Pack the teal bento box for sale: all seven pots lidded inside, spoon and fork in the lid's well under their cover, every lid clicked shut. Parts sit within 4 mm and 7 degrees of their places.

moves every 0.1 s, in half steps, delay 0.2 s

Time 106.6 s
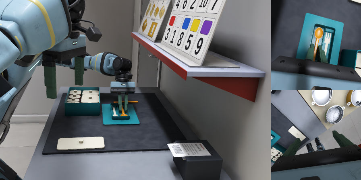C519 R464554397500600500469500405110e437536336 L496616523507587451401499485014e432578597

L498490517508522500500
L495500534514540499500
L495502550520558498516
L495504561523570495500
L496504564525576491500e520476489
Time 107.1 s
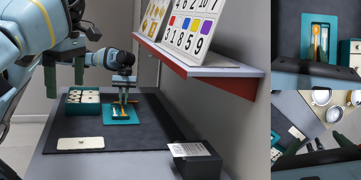C519 R464554397500600500469500405110e437535336 L495612531494592460401500515018e435574595

L496506566524578489500e510474498
L498506566521578485500e501480504
L502508565519578482500e492486510
L504510565518578478500e481490518
L503512561513574477500e473494524
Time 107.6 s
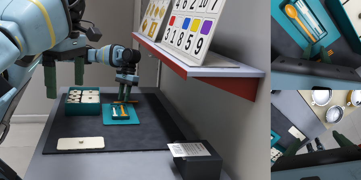C519 R464554397500600500469500405110e437536336 L495613549486598488437501578030e437569595

L503514553510566479500e469496525
L504514538505548485500
L503512522502530489500
L502506510501514496500
L500502502
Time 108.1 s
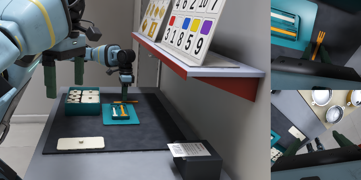C519 R464554397500600500469500405110e437536336 L496617561500600500486500599030e430568601

L500500500500500500500
hold
hold
L500506502
L499514504502500502500
L499518504
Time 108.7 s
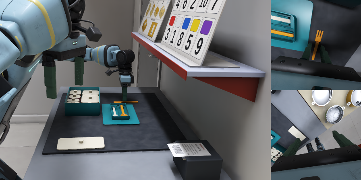C519 R464554397500600500469500405110e437536336 L496618561500600500487500599030e429568601

L500516502
L500510500
hold
hold
L500500500500500500470
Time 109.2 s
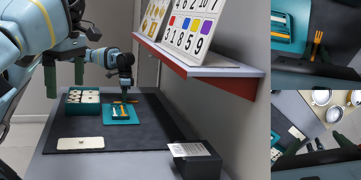C519 R464554397500600500469500405110e437536336 L496621562499600501487499599030e429569601

hold
hold
hold
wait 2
L497464488500488500500
L494432475498470500500
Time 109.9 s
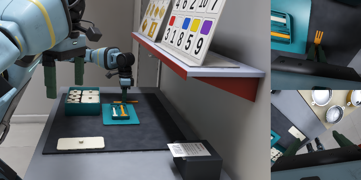C519 R464554397500600500469500405110e437536336 L496621562499600501487499599010e429569601

L489434451498448500500
L485458432498426502500
L483476424500416502500e530494477
L483490424498414502500e531496475
L483500422498414502500
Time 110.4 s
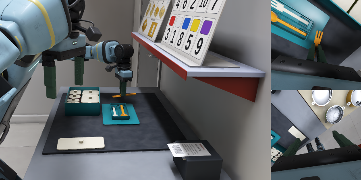C519 R464554397500600500469500405110e437535336 L493608550500600500444500583010e435566597

L483506422498412502500
L483510424500412500500
L483516424500414500500
L486516437498430500500
L491514459498452500500
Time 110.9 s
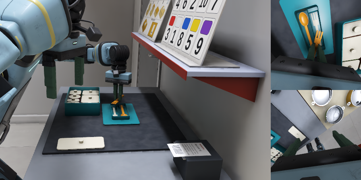C519 R464554397500600500469500405110e437536336 L488609529500600500401500516010e444569588

L495510479498474502500
L498506492
L500502500500498500500
L500500500
hold
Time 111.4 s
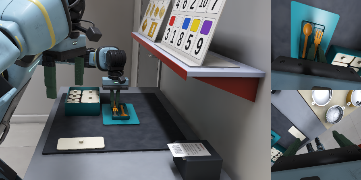C519 R464554397500600500469500405110e437536336 L487612520500600500401500484010e446572585

L503502497
L505508497502500500500
L505516497
L503524497
L500526498
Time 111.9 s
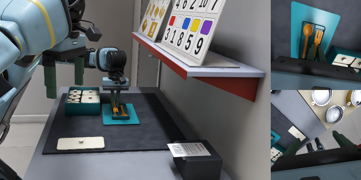C519 R464554397500600500469500405110e437536336 L487613520500600501401500484010e447572584

L500520500
L500510502
L500504500
Le500494502
hold
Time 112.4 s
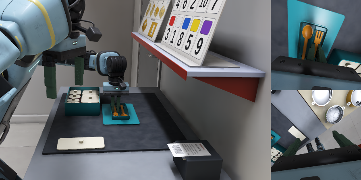C519 R464554397500600500469500405110e437536336 L488618520500600501401500484010e446574584

hold
L500500500500500500510
L500500500500500500503
hold
hold
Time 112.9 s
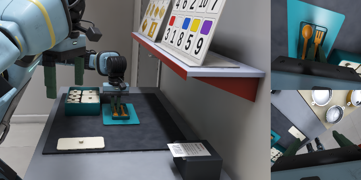C519 R464554397500600500469500405110e437536336 L488618520500600501401500484020e446574584

hold
hold
L500476500
L498458498
L495466487
L487484470498498498521
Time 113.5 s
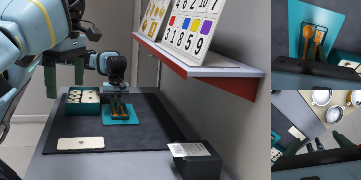C519 R464554397500600500469500405110e437536336 L488614520500600501401500484013e447572584

L477492440496498499500
L467494413494500499500
L459494396492500500500
L455494389490500500500
L455496387490500500500e535506427
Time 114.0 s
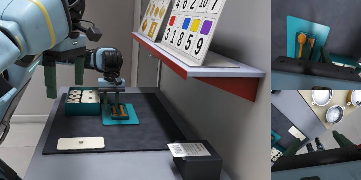C519 R464554397500600500469500405110e437536336 L483611507501600498401501483034e451572577

L457498387490500500500
L457500387491500498500
L455502387491500498500
L456502393490500500500
L461504406492500500500
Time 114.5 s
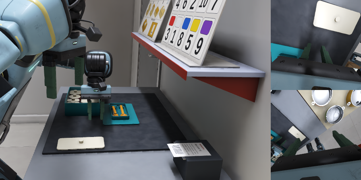C519 R464554397500600500469500405110e437536336 L469610473503599489401501483034e462575551

L473506432494500499500
L485506458
L494504481
L497500495498500500500
hold
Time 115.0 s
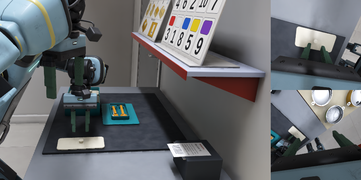C519 R464554397500600500469500405110e437536336 L462611453503599483401500483034e463577537

hold
L506510499
L511522494502500498500
L508530492
L507530492
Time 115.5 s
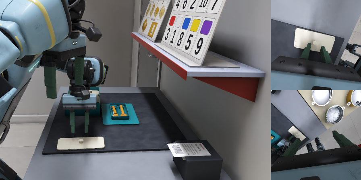C519 R464554397500600500469500405110e437536336 L462612453503598483401500483034e463578537

L503526495
L502518498
L500510498
hold
L500500500
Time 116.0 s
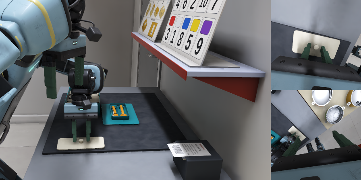C519 R464554397500600500469500405110e437536336 L463619451504599483401501483034e462581536

L500500500500498500466
hold
L500500500
hold
hold
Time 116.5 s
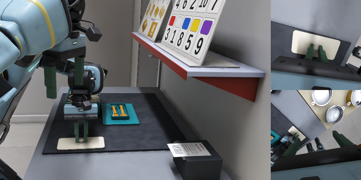C519 R464554397500600500469500405110e437536336 L463620451504599483402501482015e462581536

hold
L501486504500502500500
L504472509500508500500
L512460534500522500500
L522456563500540500500
L532454591500560500500
